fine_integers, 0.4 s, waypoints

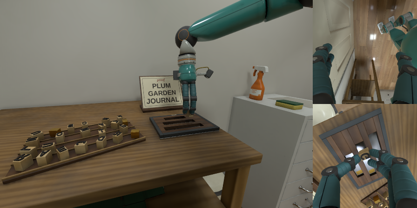R 396 -456 59, -16 10 -98, -63 75 18, 15, tips 0 -17 145, 12 17 147, -12 13 146. L 194 339 275, 1 0 -100, -50 -87 -1, 126, tips 0 75 145, 12 -74 147, -12 -74 147. Base. Head -46 16. Camera 169 -67 201, 67 -69 -27, -72 -70 0
39628,-45570,5875,10404,-28353,-2211,1460,0,-1690,14505,1151,1688,14704,-1151,1273,14564,19367,33907,27517,-30279,8137,-92,12610,0,7515,14544,1152,-7407,14654,-1151,-7407,14654,0,0,0,-7995,2762

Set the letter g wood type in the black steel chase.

39469,-46055,4454,9760,-28223,-2399,108,0,-1465,14430,1152,1215,14574,-1151,1397,14572,19353,33909,27519,-30346,7942,-85,12610,0,7515,14544,1152,-7408,14653,-1151,-7408,14653,-7,-7,0,-7992,2762
